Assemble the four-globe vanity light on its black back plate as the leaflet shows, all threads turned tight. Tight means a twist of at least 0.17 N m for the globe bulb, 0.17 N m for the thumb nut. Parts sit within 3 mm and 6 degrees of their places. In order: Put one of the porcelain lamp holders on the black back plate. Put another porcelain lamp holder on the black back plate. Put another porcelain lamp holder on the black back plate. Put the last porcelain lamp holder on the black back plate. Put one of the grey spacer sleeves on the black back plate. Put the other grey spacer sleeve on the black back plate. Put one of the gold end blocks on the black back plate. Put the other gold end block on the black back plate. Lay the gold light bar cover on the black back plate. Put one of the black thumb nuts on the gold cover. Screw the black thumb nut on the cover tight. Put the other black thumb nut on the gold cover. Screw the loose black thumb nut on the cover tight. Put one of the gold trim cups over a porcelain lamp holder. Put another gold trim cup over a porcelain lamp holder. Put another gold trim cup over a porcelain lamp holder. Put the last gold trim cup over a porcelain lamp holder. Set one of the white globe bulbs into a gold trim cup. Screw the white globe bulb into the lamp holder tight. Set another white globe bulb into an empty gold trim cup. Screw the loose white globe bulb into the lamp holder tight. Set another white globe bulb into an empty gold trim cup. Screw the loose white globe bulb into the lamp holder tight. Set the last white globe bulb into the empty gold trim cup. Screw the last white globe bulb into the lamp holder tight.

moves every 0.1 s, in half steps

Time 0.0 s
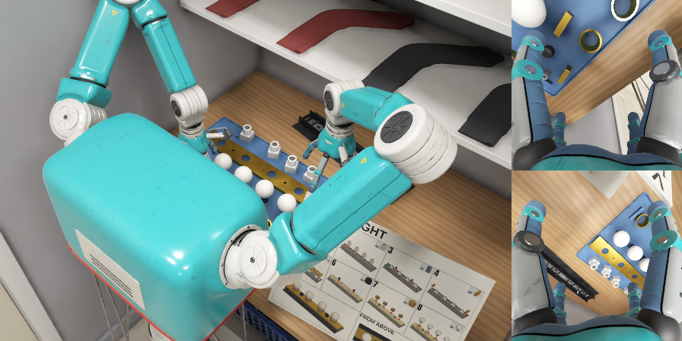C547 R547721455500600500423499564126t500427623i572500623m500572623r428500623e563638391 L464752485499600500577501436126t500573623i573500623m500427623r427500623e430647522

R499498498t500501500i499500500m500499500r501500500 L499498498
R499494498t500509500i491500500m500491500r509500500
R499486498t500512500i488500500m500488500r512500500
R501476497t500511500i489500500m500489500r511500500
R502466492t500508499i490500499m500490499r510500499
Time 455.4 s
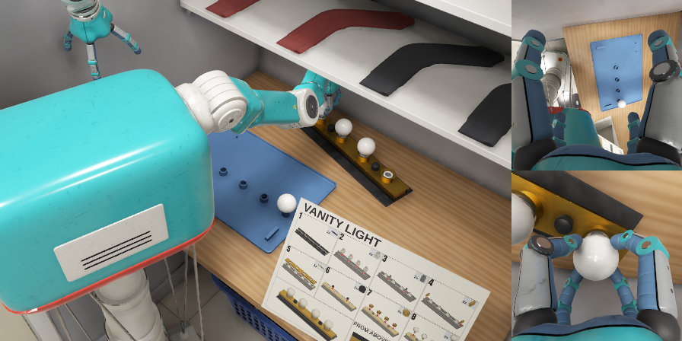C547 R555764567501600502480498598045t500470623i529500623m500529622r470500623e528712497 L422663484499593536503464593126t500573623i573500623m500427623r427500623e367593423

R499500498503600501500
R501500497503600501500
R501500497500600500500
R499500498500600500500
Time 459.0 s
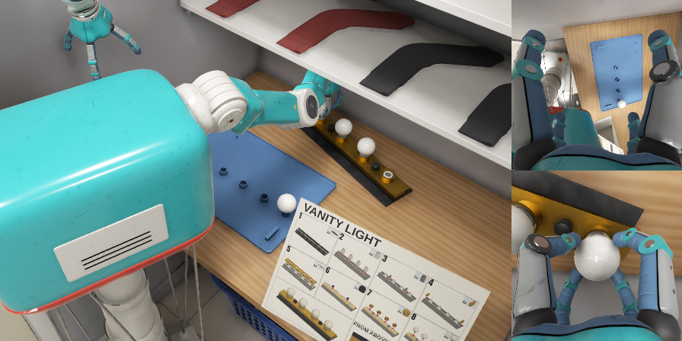C547 R556765567500600503473497596051t500468622i532500623m500532623r468500623e529712497 L422663484499593536503464593126t500573623i573500623m500427623r427500623e367593423

R501498497497400499500
R500496500499402498500
R500498500500408500500
R502498499500442500500i501500500r499500500
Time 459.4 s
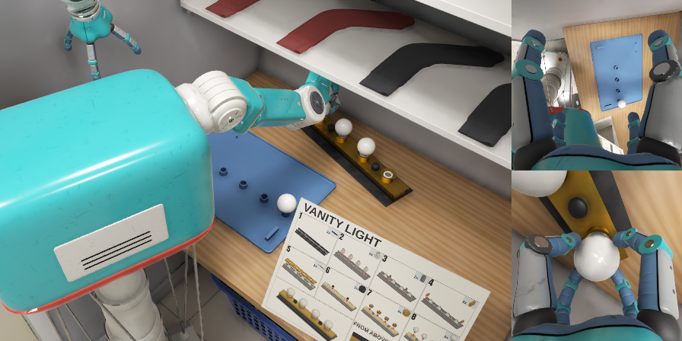C547 R555765567501600503416499554051t500468622i532500623m500532623r468500623e532710496 L422663484499593536503464593126t500573623i573500623m500427623r427500623e367593423

R502496499500478500500t500499500m500501500
hold
hold
R497498499500502500500t500503500i496500500m500497500r504500500
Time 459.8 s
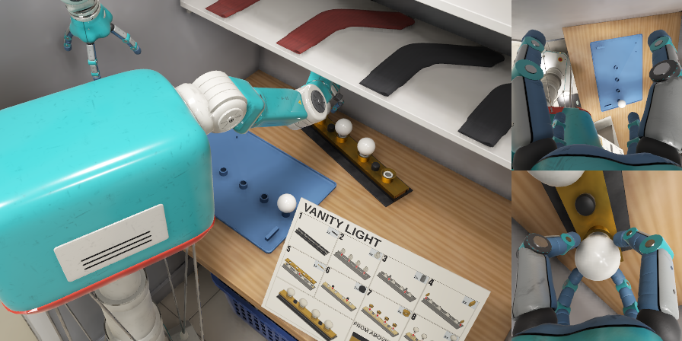C547 R556765567500600503411499545052t500467622i533500623m500533623r467500623e533709496 L422663484499593536503464593126t500573623i573500623m500427623r427500623e367593423

R497500499500504500500m500496500
R497500499500506500500i496500500r504500500
R499498498500510500500t500499500i499500500m500501500r500500501
R499498498500520500500t500503499i493500498m500494498r506500498
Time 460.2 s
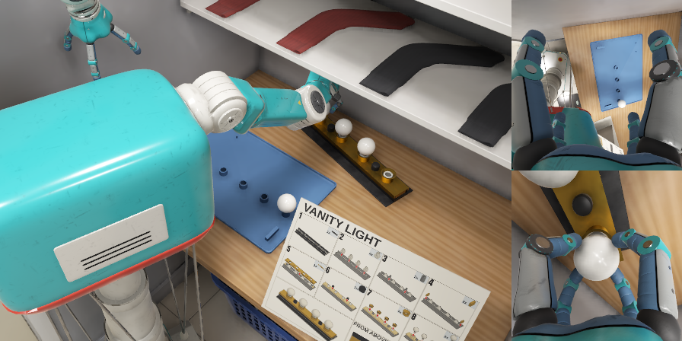C547 R555765567501600503413499549049t500469623i531500623m500531623r469500623e533710495 L422663484499593536503464593126t500573623i573500623m500427623r427500623e367593423

R500500500500536500500t500508498i487500496m500488496r513500496e489508504
R500500500501566502500t500512496i483500494m500483494r518500493
R500498500501592502500t500511497m500485496
R499500498501604502500
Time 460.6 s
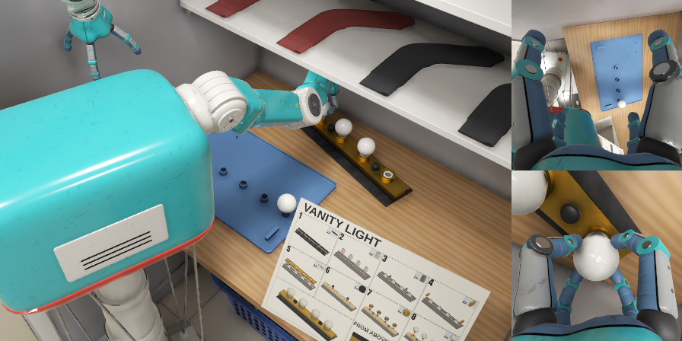C547 R555765567500600503445498583045t500470622i529500623m500529622r470500622e530711497 L422663484499593536503464593126t500573623i573500623m500427623r427500623e367593423

R499500498500604500500r516500495
R501500497500604500500m500486495
R502500499500606500500
R500500500501604502500
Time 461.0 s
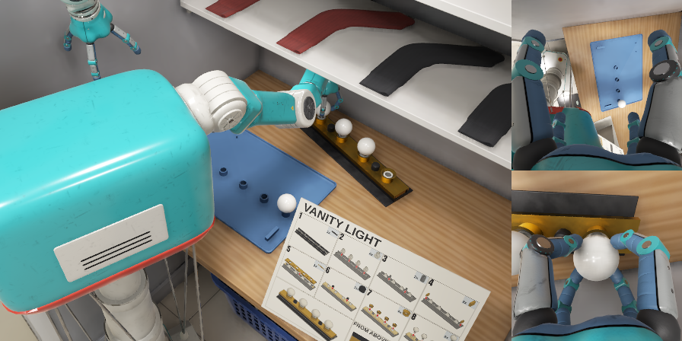C547 R555765567500600502521498598045t500470622i529500623m500529622r470500623e527713498 L422663484499593536503464593126t500573623i573500623m500427623r427500623e367593423

R499500498503604501500
R499500498502606499500
R499500498500606500500
R499500498500606500500
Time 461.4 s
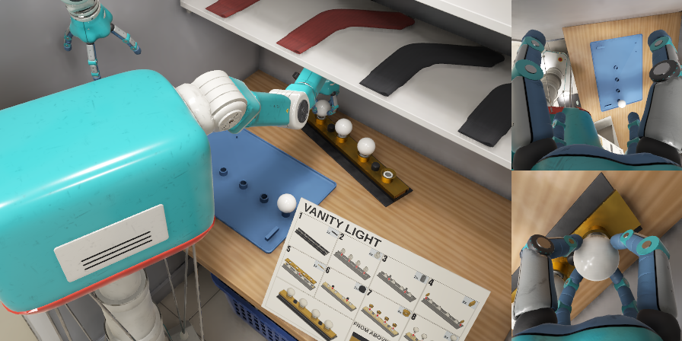C547 R556765567500600503584498554045t500471622i529500623m500529622r470500623e523715500 L422663484499593536503464593126t500573623i573500623m500427623r427500623e367593423

R499500498500606500500
R499500498503606501500e474506515
R499500498503606501500
R499500498500606500500
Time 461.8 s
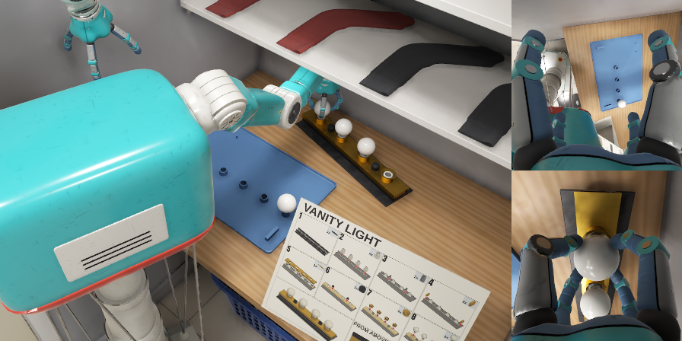C547 R556765567500600503597500477045t500471622i529500623m500529622r470500623e518715503 L422663484499593536503464593126t500573623i573500623m500427623r427500623e367593423

R499500498500606500500
R497500499500606500500
R497500499500598500500
R497500499500562500500
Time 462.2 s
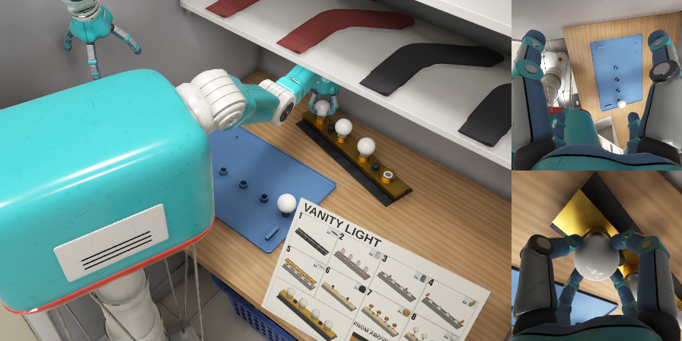C547 R556765567500600502554502416045t500471622i529500623m500529622r471500623e514715506 L422663484499593536503464593126t500573623i573500623m500427623r427500623e367593423

hold
hold
hold
R500498500500500500500
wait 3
R500498500500500500500
hold
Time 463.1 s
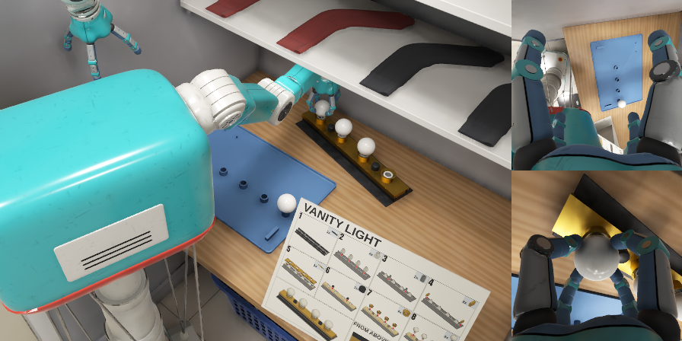C547 R556765567500600502544502410045t500471622i529500623m500529622r471500623e514714506 L422663484499593536503464593126t500573623i573500623m500427623r427500623e367593423

hold
Ri485499495m499486495r516499495
Rt500507498i489499497m500490497r511499497
R499498498500496500500t500502499i497500499m500497499r503500499
R499500498500490500500t500499500i501500500m500501500r499500500
R499500498500472500500t500498500i502500500m500502500r498500500
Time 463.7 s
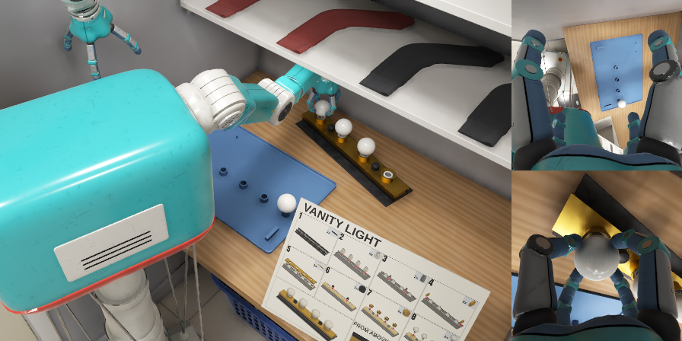C547 R556765567500600502548502412047t500470622i531500623m500530623r470500623e514714506 L422663484499593536503464593126t500573623i573500623m500427623r427500623e367593423

R499500498500450500500t500498500i502500500m500502500r498500500
R502500499500424500500t500498500
R502498499500404500500
R502496499500396500500
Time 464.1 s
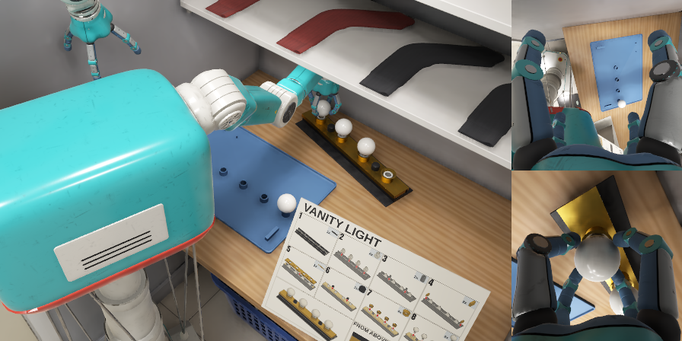C547 R556765567500600503586501449052t500467623i533500623m500532623r468500623e516715504 L422663484499593536503464593126t500573623i573500623m500427623r427500623e367593423

R502496499500396500500
R502498499499396498500
R502498499500394500500i501500500m500501500r499500500
R502498499498394501500
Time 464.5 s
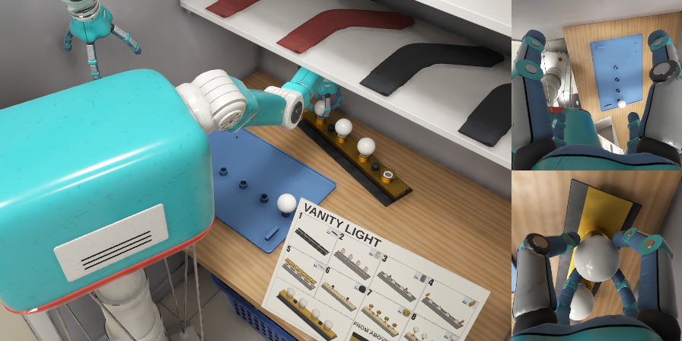C547 R556765567501600503597499526052t500467623i533500623m500532623r468500623e520715501 L422663484499593536503464593126t500573623i573500623m500427623r427500623e367593423

R502496499500394500500
R499498498500394500500t500499500m500501500r499500500
R500498500500396500500
R500496500500396500500i501500500r499500500
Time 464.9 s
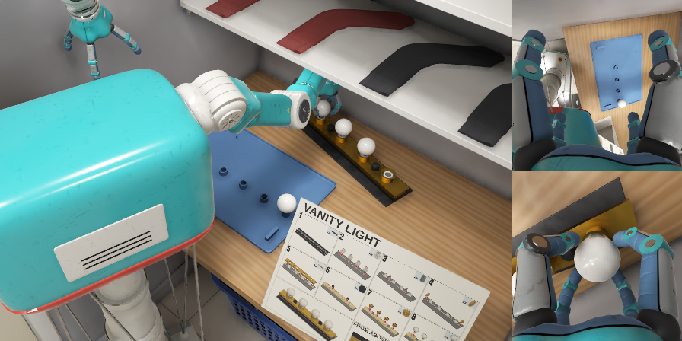C547 R555765567500600503549497587054t500466623i533500623m500533623r467500623e525714499 L422663484499593536503464593126t500573623i573500623m500427623r427500623e367593423

R502498499499396498500
R502498499499396498500
R501498497498396501500
R500496500498394501500
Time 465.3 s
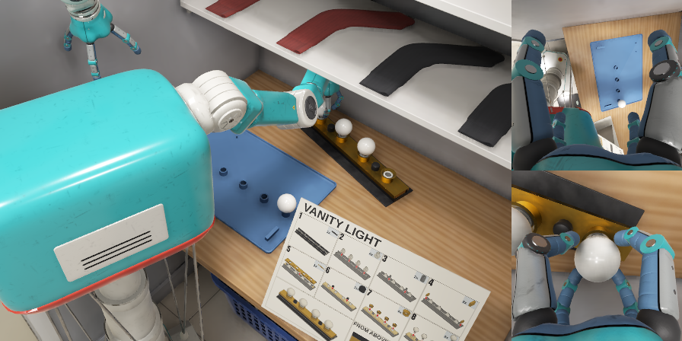C547 R555765567500600503473498596054t500466623i534500623m500534623r466500623e529712497 L422663484499593536503464593126t500573623i573500623m500427623r427500623e367593423

R500496500499394498500
R500498500499394498500
R500498500500406500500
R501498497498444501500
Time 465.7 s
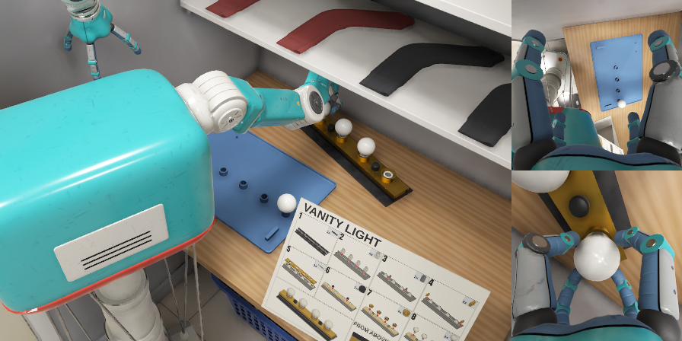C547 R555765567501600503413499550054t500466623i534500623m500534623r466500623e532710496 L422663484499593536503464593126t500573623i573500623m500427623r427500623e367593423

hold
hold
hold
R498496501t500504500i495500500m500496500r505500500
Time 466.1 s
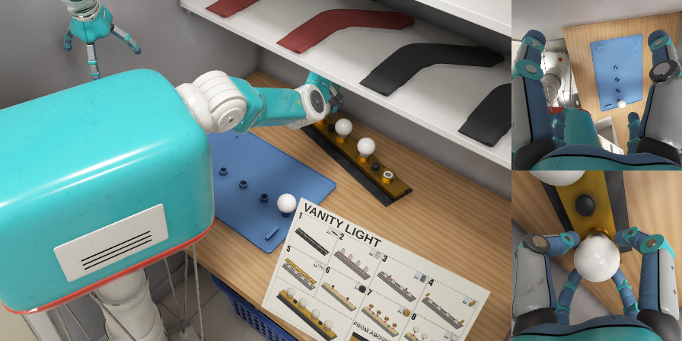C547 R555765567500600502410499543054t500466623i534500623m500534623r466500623e532709496 L422663484499593536503464593126t500573623i573500623m500427623r427500623e367593423

R498496501502502499500
R498496501502504499500
R500498500500510500500t500499500i500500501m500496500r505500500
R500498500500522500500t500501500i496500499m500497500r504500499
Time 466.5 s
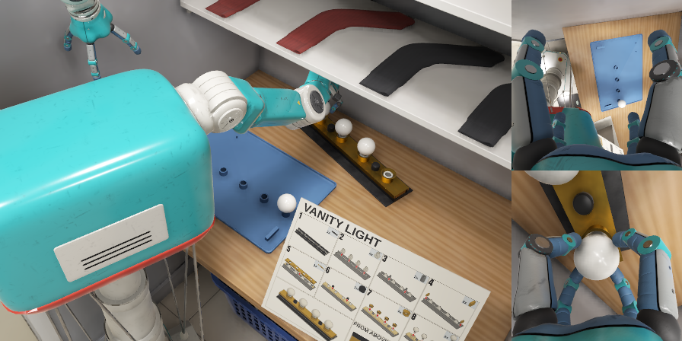C547 R555765567501600503412499548049t500468623i532500624m500530623r470500623e532710496 L422663484499593536503464593126t500573623i573500623m500427623r427500623e367593423

R500498500501536502500t500506499i489500497m500491498r510500497
R499500498501564502500t500512497i482500494m500487496r514500495
R501500497500592500500t500513496i482500494m500486495r515500495
R499500498500602500500t500512496r515500495
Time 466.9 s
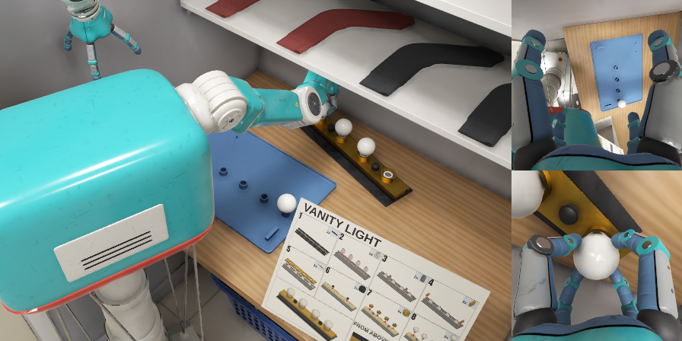C547 R555765567501600502450498587045t500470623i530500623m500528623r471500623e530711497 L422663484499593536503464593126t500573623i573500623m500427623r427500623e367593423

R499500498501606502500
R499500498501606502500i484499494
R499500498501606502500i484499494r515499494e478512510
R499500498502604499500
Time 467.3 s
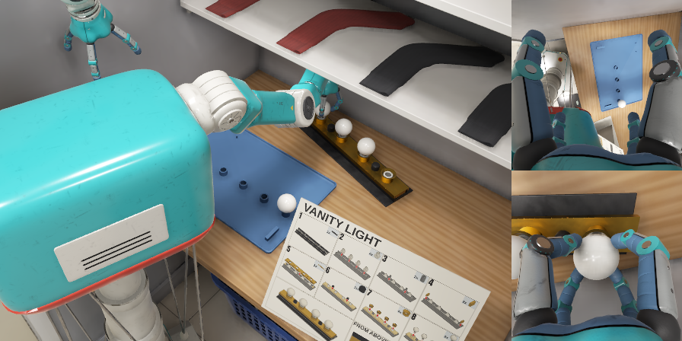C547 R556765567500600503527497596045t500470623i530500623m500528623r471500623e527713498 L423663484499593536503464593126t500573623i573500623m500427623r427500623e367593423

R497500499502606499500
R497500499501606502500
R497500499501606502500i484499494r515499495
R497500499501604502500
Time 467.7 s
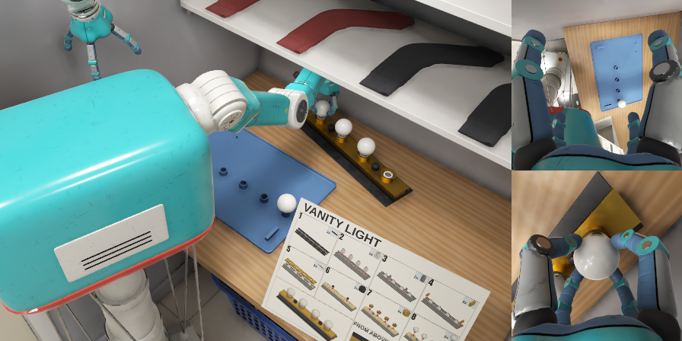C547 R556765567500600502587498549045t500470623i530500623m500528623r471500622e523714500 L423663484499593536503464593126t500573623i573500623m500427623r427500623e367593423

R498500501503606501500i484499494r515499495
R498500501500606500500i484499494r515499495
R498500501500604500500i484498494r515498495
R497500502502606499500i484498494r515498495
